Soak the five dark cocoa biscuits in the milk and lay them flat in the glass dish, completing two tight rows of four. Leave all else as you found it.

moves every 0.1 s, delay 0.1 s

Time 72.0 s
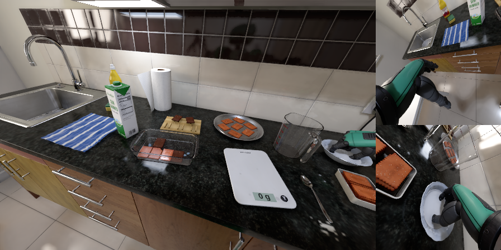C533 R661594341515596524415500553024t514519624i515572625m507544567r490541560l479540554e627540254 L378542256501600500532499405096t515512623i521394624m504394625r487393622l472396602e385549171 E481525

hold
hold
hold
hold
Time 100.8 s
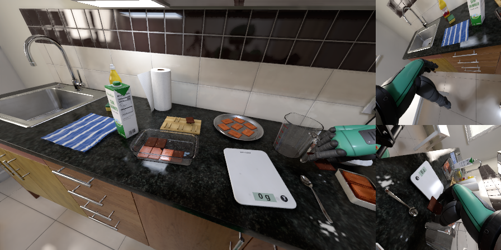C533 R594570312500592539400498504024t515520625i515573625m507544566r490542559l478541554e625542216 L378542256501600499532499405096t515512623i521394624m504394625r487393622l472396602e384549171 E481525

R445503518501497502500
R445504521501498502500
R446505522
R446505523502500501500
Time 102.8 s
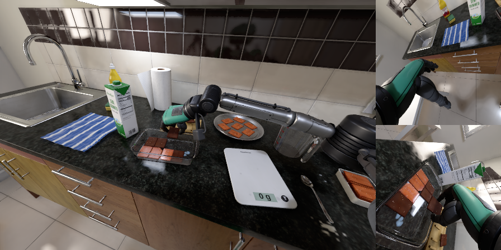C533 R491580353500590544401495511024t515520625i515573625m507544566r490542559l478541554e593544300 L378541256501600499532499405096t515512623i521394624m504394625r487393622l472396602e385549171 E481525

R500499500501500500500
hold
hold
hold
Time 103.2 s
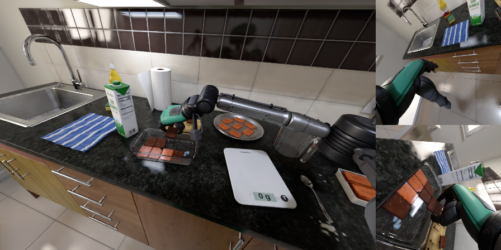C533 R490580353500589545401495511024t515520625i515573625m507544566r490542559l478541554e592544301 L378541256501600499532499405096t515512623i521394624m504394625r487393622l472396602e384549171 E481525

hold
hold
hold
hold
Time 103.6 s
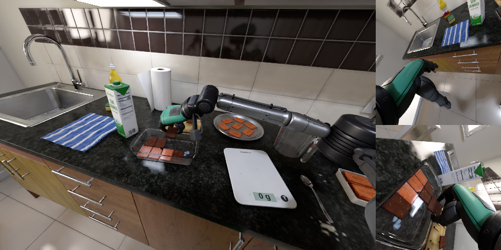C533 R490580353500589545401495511024t515520625i515573625m507544566r490542559l478541554e592544301 L378541256501600499532499405096t515512623i521394624m504394625r487393622l472396602e384549171 E481525

R501499500
hold
hold
hold
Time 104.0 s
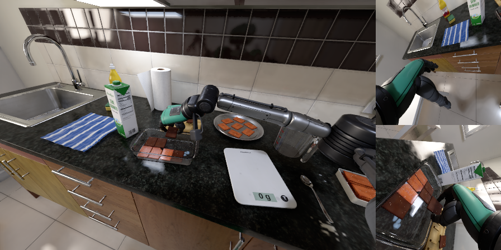C533 R491580353500589545401495511024t515520625i515573625m507544566r490542559l478541554e593543300 L378541256501600499532499405096t515512623i521394624m504394625r487393622l472396602e384549171 E481525

R500505499502501500500
R501511498504501501500
R501519498506501502500
R501523498508501503500
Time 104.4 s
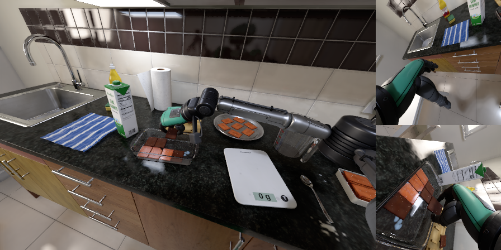C533 R491583353500588548401494512024t515520625i515573625m507544566r490542559l478541554e594545299 L378541256501600499532499405096t515512623i521394624m504394625r487393622l472396602e384549171 E481525

R501522498507501503500e506508495
R500517498504501502500
R500512499
R500509499t501505499i501495499
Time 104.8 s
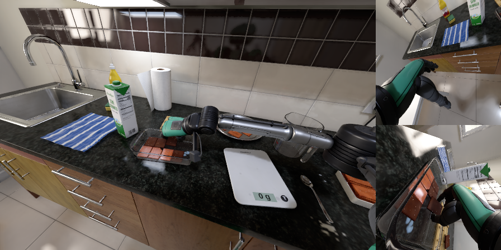C533 R491591353498584555401490512024t515520625i515573625m507544566r490542559l478541554e596548298 L378541256501600499532499405096t515512623i521394624m504394625r487393622l472396602e384549171 E481525

Rt500502500i500498500
R500501500t500499500i500501500
Rt500499500i500502500
Rt500498500i500502500
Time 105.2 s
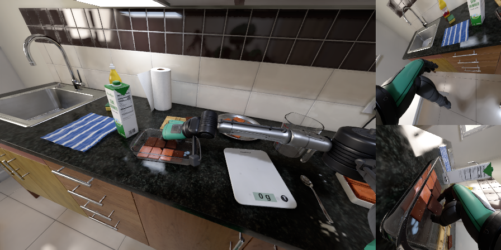C533 R491593353498583555401490512026t515519625i514574625m507544566r490542559l478541554e596549298 L378541256501600499532499405096t515512623i521394624m504394625r487393622l472396602e384549171 E481525

Rt500497500i500502500
Rt500497500i500503500
Rm500499503r500499503l500500502
Rm500499505r500499505
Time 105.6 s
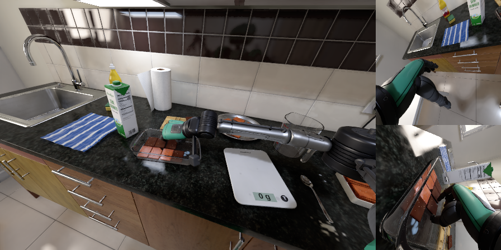C533 R491593353498583555401490512030t515516625i515577625m507544567r490542559l478541554e596549298 L378541256501600499532499405096t515512623i521394624m504394625r487393622l472396602e384549171 E481525

Rm500500506
Rr500499503l500500502
R500500500m500500503r500500502
Rr500500502
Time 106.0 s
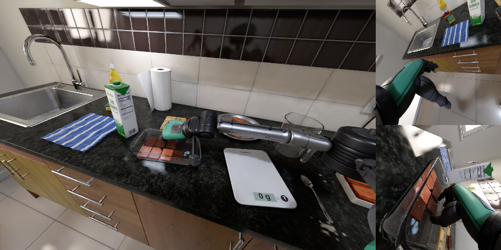C533 R491593353498583555401490512031t515515625i515578625m507544573r490540564l478541557e596549298 L378541256501600499532499405096t515512623i521394624m504394625r487393622l472396602e384549171 E481525

Rl500499501
hold
R498500500t500501500
R496500500t501501500l501500501
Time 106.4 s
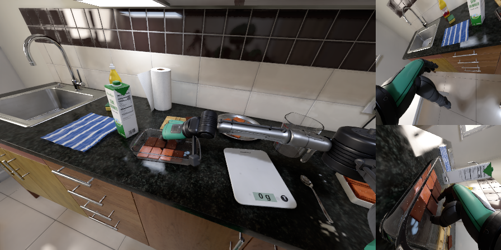C533 R491593353498583555401490512031t515515625i515578625m507543574r490540566l478540558e595549298 L378541256501600499532499405096t515512623i521394624m504394625r487393622l472396602e384549171 E481525

R495500501l501500501
R496500501
R497500501l500499501
hold
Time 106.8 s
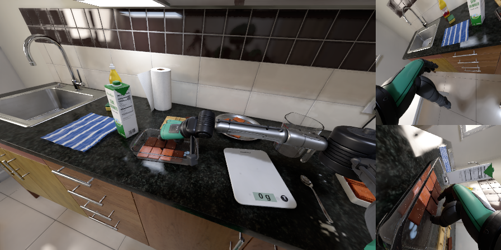C533 R489593353498583555401490512030t515516625i515578625m507543574r490541566l479540559e594549299 L378541256501600499532499405096t515512623i521394624m504394625r487393622l472396602e384549171 E481525

hold
hold
R500492500500500499500
R500483500500500498500t501498500i500502500
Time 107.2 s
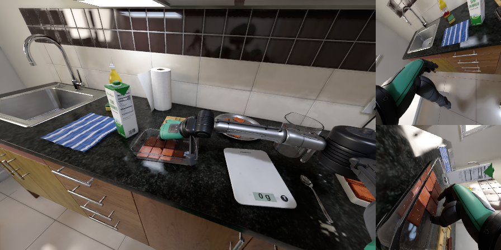C533 R489593353498583555401490512030t515516625i515578625m507543574r490541566l478539560e594549299 L378541256501600499532499405096t515512623i521394624m504394625r487393622l472396602e384549171 E481525

R500471500500499497500
R502465504500499496500t500498500
R509471521499497497500
R517483540498494498500
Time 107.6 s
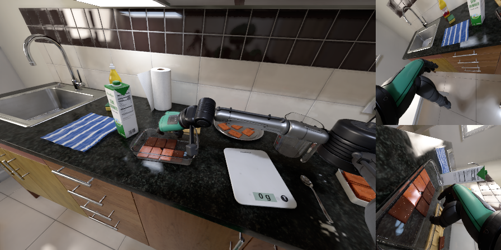C533 R490581354502584555401495511033t515514625i515580625m507543574r490541566l478539560e593544301 L378541256501600500532499405096t515512623i521394624m504394625r487393622l472396602e384549171 E481525

R523496552497492499500
R525503555496491499500
R526507556495490498500
R525509554495490497500
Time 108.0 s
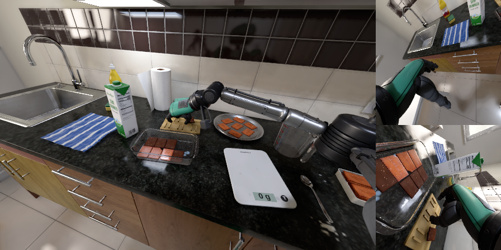C533 R497580372498586550400497501033t515514625i515580625m507543574r490541566l478539560e590544302 L378541256501600499532499405096t515512623i521394624m504394625r487393622l472396602e384549171 E481525

R523510550495491497500
R522509545495493497500
R518507535496495497500
R513505524498497498500
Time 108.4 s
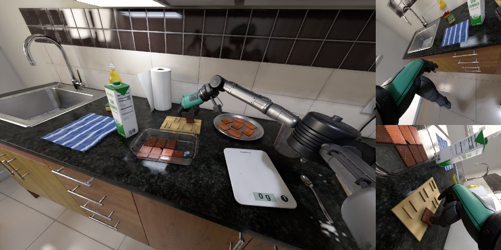C533 R508584394494591541401499486033t515514625i515580625m507543574r490541566l478539560e572546309 L378541256501600499532499405096t515512623i521394624m504394625r487393622l472396602e384549171 E481525

R507503513
hold
hold
hold
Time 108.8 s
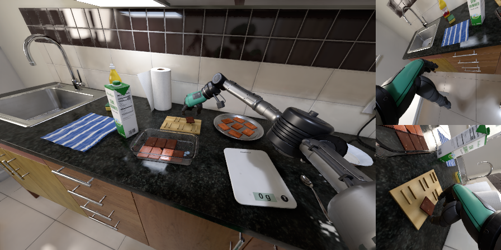C533 R510585398494592539401500484033t515514625i515580625m507543574r490541566l478539560e567545310 L378541256501600499532499405096t515512623i521394624m504394625r487393622l472396602e384549171 E481525

hold
hold
hold
R501504499
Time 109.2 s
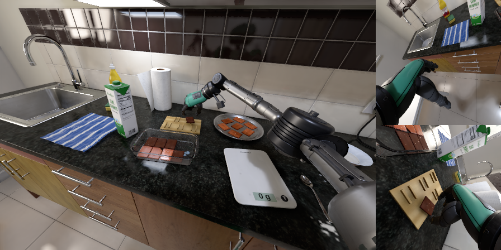C533 R510585398494592540401500485033t515514625i515580625m507543574r490541566l478539560e568545310 L378541256501600499532499405096t515512623i521394624m504394625r487393622l472396602e384549171 E481525

R501509499500499500500
R500513499
R499514499
R500513499e502502499
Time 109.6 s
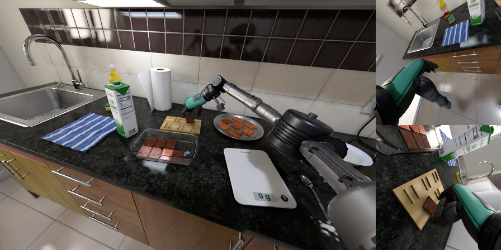C533 R510589398494592540401500484033t515514625i515580625m507543574r490541566l478539560e568547309 L378541256501600499532499405096t515512623i521394624m504394625r487393622l472396602e384549171 E481525

R501510500
hold
hold
R499500500
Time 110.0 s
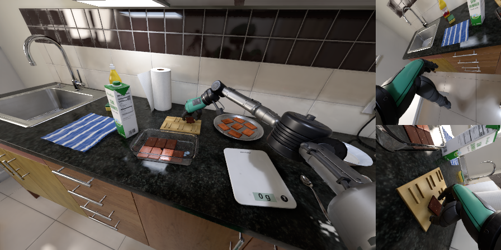C533 R510593398494592540401500484033t515514625i515580625m507543574r490541566l478539560e568548309 L378542256501600499532499405096t515512623i521394624m504394625r487393622l472396602e384549171 E481525

Rt500505500i501495500
hold
Rt499505500i500495500
Rt499500500i500499500
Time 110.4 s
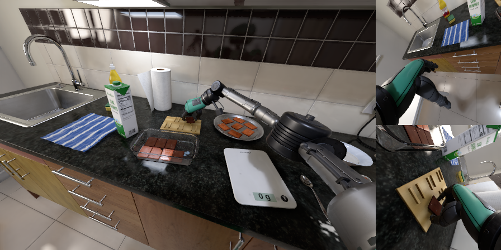C533 R510593398494592540401500484028t516517625i515576625m507543574r490541566l478539560e568548309 L378542256501600499532499405096t515512623i521394624m504394625r487393622l472396602e384549171 E481525

Rt500505499i500495499m500500499r500500499l501500499
Rt501506499i501494499m500500497r500500497l501500497
hold
Rt500505499i500495499m500500497r500500497
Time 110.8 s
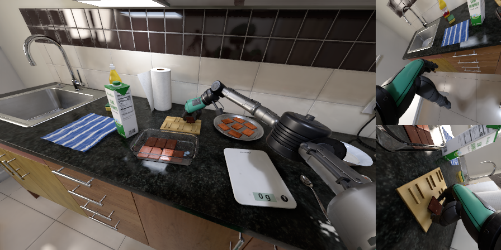C533 R510593398494592540401500484024t515520624i515574625m507543572r490540564l479539558e568548309 L378542256501600499532499405096t515512623i521394624m504394625r487393622l472396602e384549171 E481525

Rm500500497r500500497l500500497
Rm500500497
R501498500i501495500m500500497r500501497l500501498
R501495500
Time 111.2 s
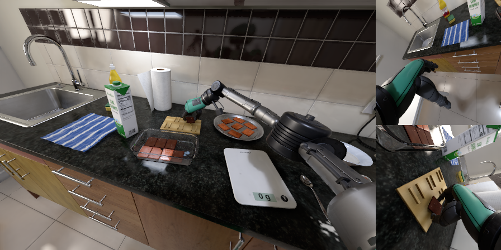C533 R510593398494592540401500484024t515520624i515573625m507544568r490540561l479539555e568548309 L378542256501600499532499405096t515512623i521394624m504394625r487393622l472396602e384549171 E481525

R500491499
R500487499
R500486500
R500487500
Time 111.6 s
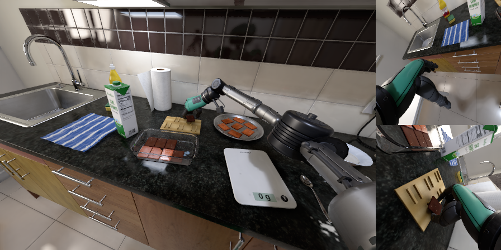C533 R510589398494592540401500484024t515520624i515574625m507543567r490541560l479540554e568546309 L378542256501600499532499405096t515512623i521394624m504394625r487393622l472396602e384549171 E481525

R500491500
R500496500
hold
hold
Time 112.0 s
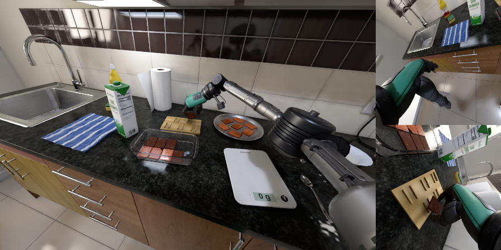C533 R510586398494592540401500484024t515520624i515574625m507543567r490541560l479540554e568545310 L378542256501600499532499405096t515512623i521394624m504394625r487393622l472396602e384549171 E481525

hold
R503494496
R507487491500501500500
R516481481500502500500
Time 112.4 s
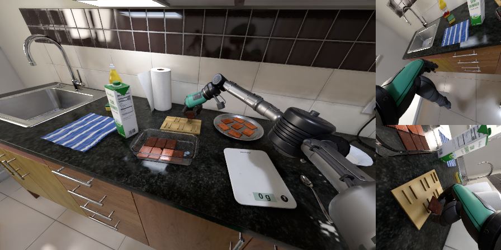C533 R511585397494592540401500484024t515520624i515574625m507543567r490541560l479540554e571544309 L378542256501600499532499405096t515512623i521394624m504394625r487393622l472396602e385549171 E481525

R525479470500502500500
R532480461500503501500e558494477
R534482457500503501500
R535484456499503500500
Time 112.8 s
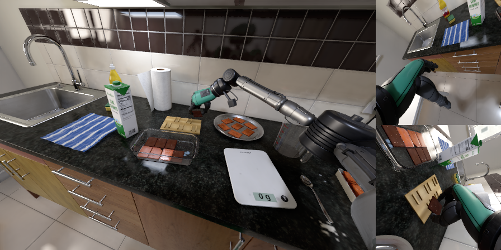C533 R519577387495591541401501487024t515520624i515574625m507543567r490541560l479540554e588543303 L378542256501600499532499405096t515512623i521394624m504394625r487393622l472396602e384549171 E481525

R535485456499502500500
R535487456
R536488456499501500500
R537489456
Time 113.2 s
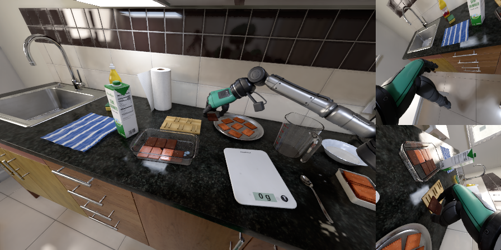C533 R536571366497591541400500491024t515520624i515574625m507543567r490541560l479540554e612541284 L378541256501600499532499405096t515512623i521394624m504394625r487393622l472396602e384549171 E481525

R537489457499501500500
R537490457499501500500
R538491457499501500500
R539491458499501500500
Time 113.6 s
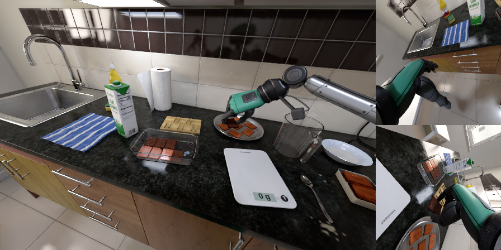C533 R551566348497591541400500493024t515520624i515574625m507543567r490541560l479540554e623538264 L378541256501600499532499405096t515512623i521394624m504394625r487393622l472396602e384549171 E481525

R539491459499501500500e515498447
R540492460499501500500e510500447
R542493461499501500500e506501447
R544494463499502500500e502501447
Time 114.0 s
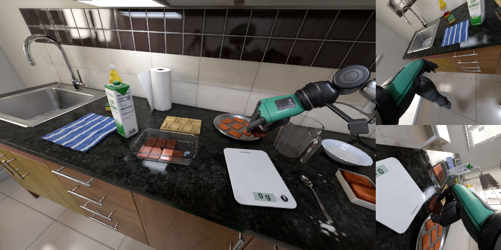C533 R567563331498591541400500494024t515520624i515574625m507543567r490541560l479540554e628537241 L378541256501600499532499405096t515512623i521394624m504394625r487393622l472396602e384549171 E481525

R545494465499503500500e498503451
R547496467499503499500e495504455
R549497470499504499500e493506459
R552499475500505500500
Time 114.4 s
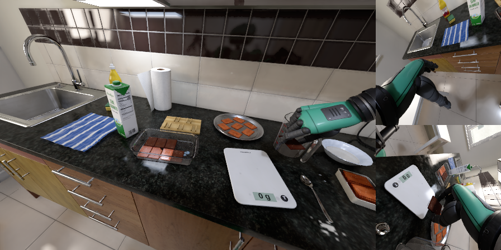C533 R583561318499591541400500498024t515520624i515574625m507543567r490541560l479540554e627538226 L378541256501600499532499405096t515512623i521394624m504394625r487393622l472396602e384549171 E481525

R554502480500507500500
R556504488499509500500
R557507495499511500500
R556510504499512500500
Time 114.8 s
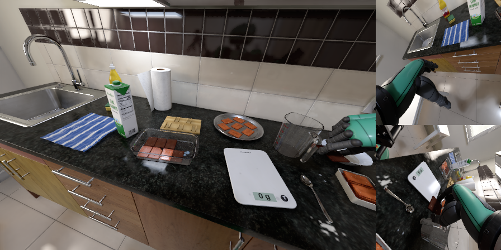C533 R608562310504591541400500509024t515520624i515574625m507543567r490541560l479540554e624540212 L378541256501600500532499405096t515512623i521394624m504394625r487393622l472396602e384549171 E481525

R554512512500514499500
R551513519500516499500
R549515524500517499500
R546516530500518499500
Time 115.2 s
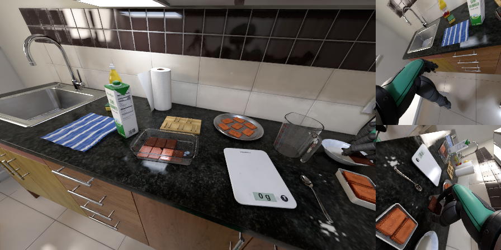C533 R630567314512592538404500530024t515520624i515574625m507543567r490541560l479540554e625539216 L378541256501600500532499405096t515512623i521394624m504394625r487393622l472396602e384549171 E481525

R543517534500519500500
R541517537501519500500
R539517538501519499500
R535517538501519499500
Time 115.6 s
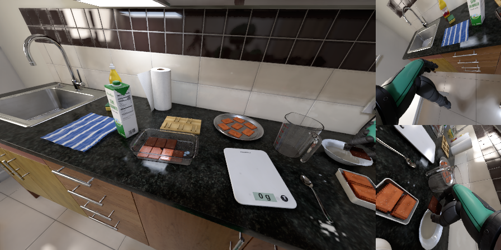C533 R648574328521592534415499553024t515520624i515574625m507543567r490541560l479540554e628539228 L378541256501600500532499405096t515512623i521394624m504394625r487393622l472396602e384549171 E481525

R531515535500517499500
R522511527500513499500
R514507518501508499500
R506503509501504499500
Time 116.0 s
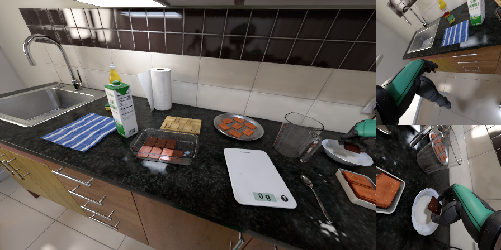C533 R660580340528592528429501570024t515520624i515574625m507543567r490541560l479540554e628538238 L378541256501600499532499405096t515512623i521394624m504394625r487393622l472396602e384549171 E481525

hold
hold
hold
hold
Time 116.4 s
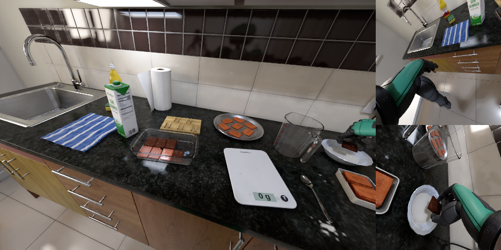C533 R661581341529592528430501572024t515520624i515574625m507543567r490541560l479540554e628538239 L378541256501600500532499405096t515512623i521394624m504394625r487393622l472396602e384549171 E481525

R500504501
R500509500
R500517500501500500500
R500522500
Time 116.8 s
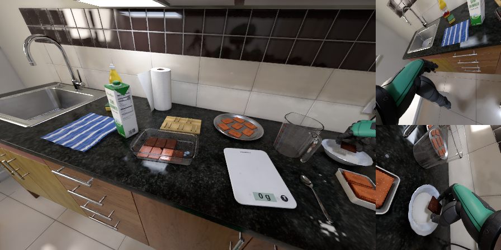C533 R661583341529591528430501571024t515520624i515574625m507543567r490541560l479540554e628539239 L378541256501600499532499405096t515512623i521394624m504394625r487393622l472396602e384549171 E481525

R500522501
R499517501
R499513500
R500510500
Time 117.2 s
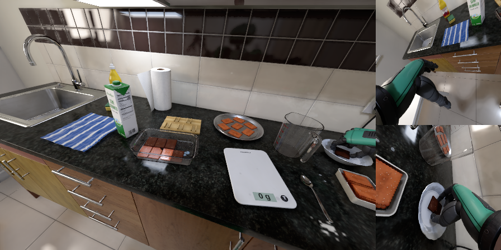C533 R661592342529591529430500571024t515520624i515574625m507543567r490541560l479540554e628540239 L378541256501600499532499405096t515512623i521394624m504394625r487393622l472396602e384549171 E481525

R500505500
hold
hold
hold
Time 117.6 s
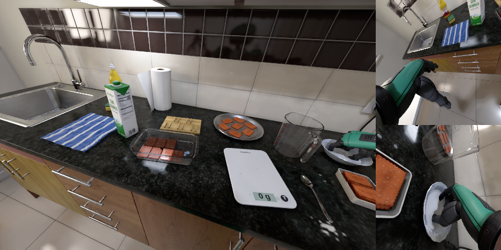C533 R661594342529591529430500571024t515520624i515574625m507543567r490541560l479540554e628540239 L378541256501600500532499405096t515512623i521394624m504394625r487393622l472396602e384549171 E481525

hold
hold
hold
hold
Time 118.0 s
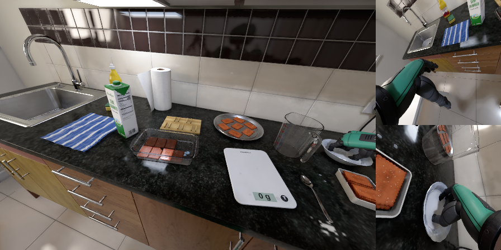C533 R661594342529591529430500571024t515520624i515574625m507543567r490541560l479540554e628540239 L378541256501600499532499405096t515512623i521394624m504394625r487393622l472396602e384549171 E481525

hold
hold
hold
hold
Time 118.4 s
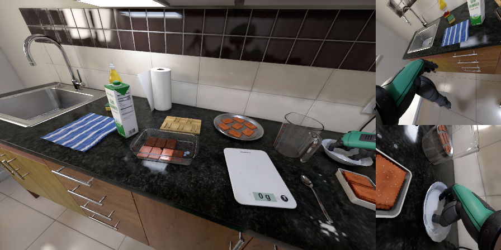C533 R661594342529591529430500571024t515520624i515574625m507543567r490541560l479540554e628540239 L378541256501600499532499405096t515512623i521394624m504394625r487393622l472396602e384549171 E481525

hold
hold
hold
hold
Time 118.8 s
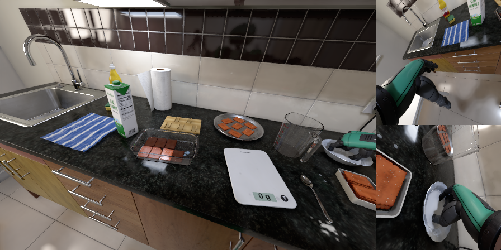C533 R661594342529591529430500571024t515520624i515574625m507543567r490541560l479540554e628540239 L378541256501600499532499405096t515512623i521394624m504394625r487393622l472396602e384549171 E481525

hold
hold
hold
hold
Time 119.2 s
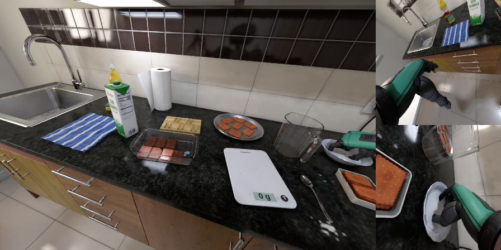C533 R661594342529591529430500571024t515520624i515574625m507543567r490541560l479540554e628540239 L378541256501600499532499405096t515512623i521394624m504394625r487393622l472396602e384549171 E481525

hold
hold
hold
hold
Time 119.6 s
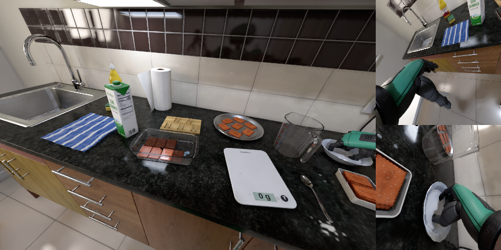C533 R661594342529591529430500571024t515520624i515574625m507543567r490541560l479540554e628540239 L378541256501600499532499405096t515512623i521394624m504394625r487393622l472396602e384549171 E481525

hold
hold
hold
hold
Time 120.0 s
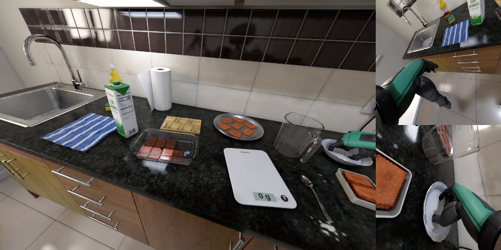C533 R661594342529591529430500571024t515520624i515574625m507543567r490541560l479540554e628540239 L378541256501600499532499405096t515512623i521394624m504394625r487393622l472396602e384549171 E481525

hold
hold
hold
hold
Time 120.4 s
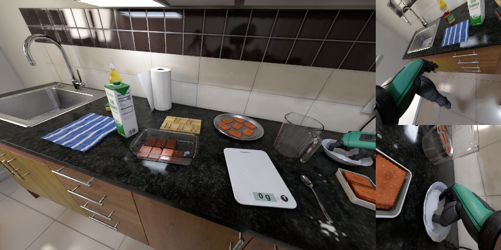C533 R661594342529591529430500571024t515520624i515574625m507543567r490541560l479540554e628540239 L378541256501600499532499405096t515512623i521394624m504394625r487393622l472396602e384549171 E481525

hold
hold
R500498500
R500496500
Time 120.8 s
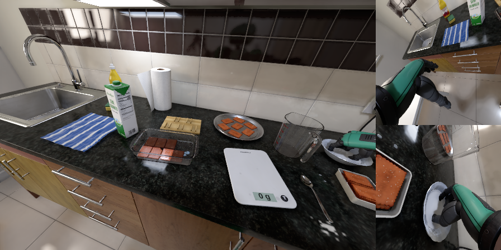C533 R661594342529591529430500571024t515520624i515574625m507543567r490541560l479540554e628540239 L378541256501600499532499405096t515512623i521394624m504394625r487393622l472396602e384549171 E481525

R500494499
R500494499
R500494500
R500494500
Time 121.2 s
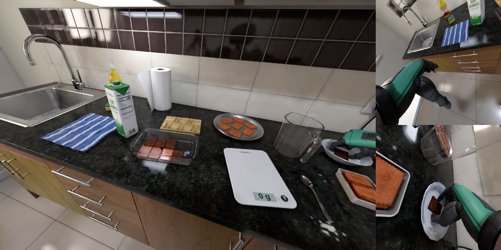C533 R661591341529591529430500571024t515520624i515574625m507543567r490541560l479540554e628540239 L378541256501600499532499405096t515512623i521394624m504394625r487393622l472396602e384549171 E481525

R500493500
R500493500
R500494500
R500494500
